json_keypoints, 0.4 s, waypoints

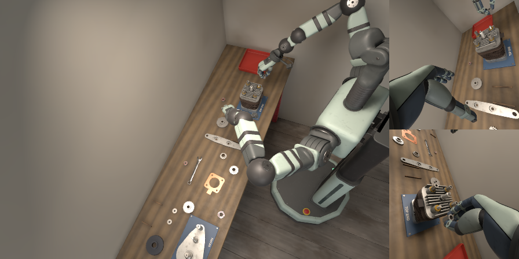R 488 -100 224, -1 -1 -100, 68 73 -1, 5, tips 12 30 104, 17 51 106, 3 44 105, -10 43 102. L 459 226 279, 0 -1 -100, -86 51 -1, 81, tips 13 10 103, 18 -89 104, 3 -89 105, -11 -90 102. Base. Camera 51 688 1393, 41 -24 -88, -76 -63 -18
{"right": {"points": [488.6, -98.9, 343.6, 479.2, -108.6, 223.7, 496.0, -90.4, 223.5], "thumb": [12.3, 30.5, 104.2], "index": [17.5, 51.5, 105.6], "middle": [3.2, 44.2, 104.5], "ring": [-10.2, 43.2, 102.3]}, "left": {"points": [458.6, 227.6, 399.0, 416.0, 252.3, 278.6, 502.3, 200.6, 279.4], "thumb": [12.6, 10.3, 103.3], "index": [17.8, -89.0, 104.3], "middle": [3.4, -89.5, 105.3], "ring": [-10.6, -90.1, 102.1]}, "base": [0.0, 0.0, 0.000]}

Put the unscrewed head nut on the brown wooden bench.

{"right": {"points": [479.1, -146.5, 294.4, 471.4, -154.1, 174.4, 484.7, -139.2, 174.3], "thumb": [13.5, 36.4, 102.4], "index": [17.7, 46.6, 104.2], "middle": [3.4, 43.7, 104.6]}, "left": {"points": [458.3, 225.5, 399.5, 415.7, 250.4, 279.1, 502.0, 198.7, 279.9]}, "base": [-0.2, 0.0, 0.000]}
